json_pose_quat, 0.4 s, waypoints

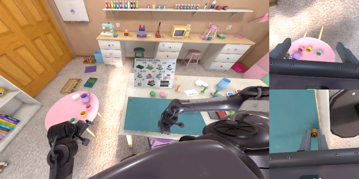R 257 -303 34, 0 0 -100, -86 51 1, 14. L 395 186 157, 27 -3 -96, -56 81 -18, 110. Base. Head -22 48. Camera 126 -31 731, 62 -25 -74, -38 -93 0
{"right": {"position": [0.257, -0.303, 0.034], "rotation": [0.001, 0.495, -0.869, -0.002], "gripper": 0.014}, "left": {"position": [0.395, 0.186, 0.157], "rotation": [0.127, -0.302, 0.943, -0.057], "gripper": 0.110}, "base": [0.000, 0.000, 0.000], "head": [-0.386, 0.838]}

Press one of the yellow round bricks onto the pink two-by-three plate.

{"right": {"position": [0.261, -0.328, 0.084], "rotation": [0.001, 0.484, -0.875, -0.002], "gripper": 0.000}, "head": [-0.388, 0.839]}
